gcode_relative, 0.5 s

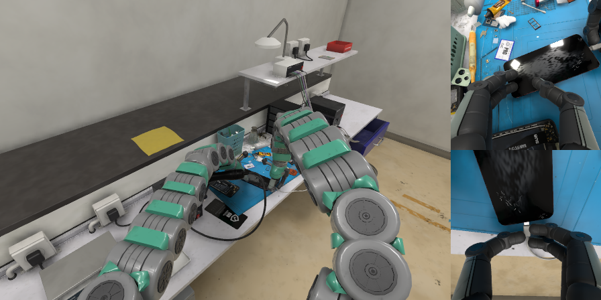R 617 -556 4, 0 0 -100, 42 -91 0, 3, tips 0 -9 129, 12 13 131, -12 10 130. L 737 -461 30, 24 -58 -78, -97 -16 -18, 23, tips 0 19 144, 12 -21 147, -12 -21 146. Camera 29 -37 748, 74 -35 -58, -42 -91 0

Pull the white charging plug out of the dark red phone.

T1 G91 G1 X-3.3 Y-2.4 Z1.2 A0.0 B0.0 C0.0 S0.0
T1 M100 (thumb) 0.0 1.3 0.2
T1 M100 (index) 0.0 -2.0 -0.9
T2 G91 G1 X-0.1 Y-0.1 Z0.0 A0.0 B0.0 C0.0 S26.5
